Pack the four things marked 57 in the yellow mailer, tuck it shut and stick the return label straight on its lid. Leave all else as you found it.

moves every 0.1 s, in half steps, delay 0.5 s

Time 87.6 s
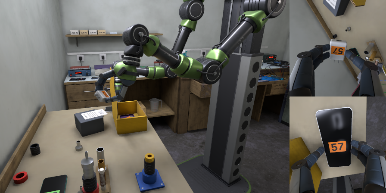C520 R461620526500600502487498599064t500458646i512540647m488539646e543570565 L465562417428570504561565456035t500526645i512474646m488474647e567547453

Rt500506499m500493499
Rt500506499i500494499
R502500499t500507499i500493499m500492499
R503488501t500508499i500492499
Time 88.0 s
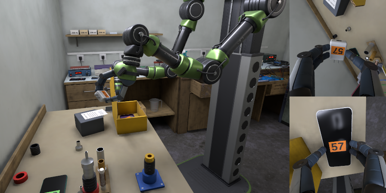C520 R461619526500600502487498599055t500465645i512536647m488537647e543570565 L465562417428570504561565456035t500526645i512474646m488474647e567547453

R502472503
R502452511499498503500t500510498i500491498m500490498
R501440521499494506500
R504442533500482514500t500512497i500490498m500489498
R508450542500468526500t500514497i500489498m500489498
R513462546501452539500
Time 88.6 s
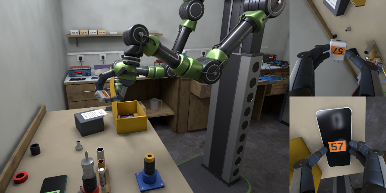C520 R461619526500600502487498599055t500464645i512536647m488536647e543570565 L465562417429570504561565456035t500526645i512474646m488474647e567547453

R516470544504444547500t500515497i500488498m500487498
R519474538508438550500t500516497i500487498
R522474531509438549500t500517496m500486497
R525474525511436547500t500518496i500486497m500485497
